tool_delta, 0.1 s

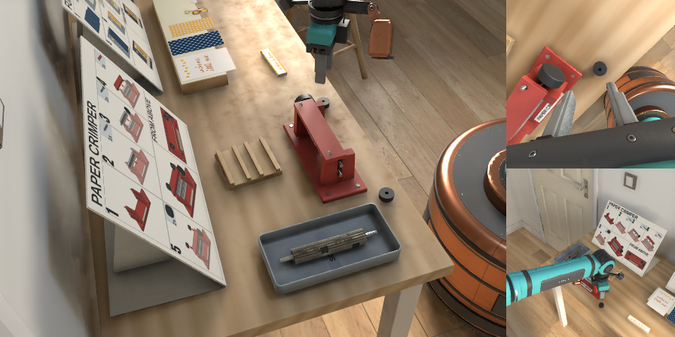R 96 655 900, -2 100 -2, 34 3 94, 43. Camera 765, -5 72 69, 100 7 0

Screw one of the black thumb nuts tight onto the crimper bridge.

R502517538497499493497
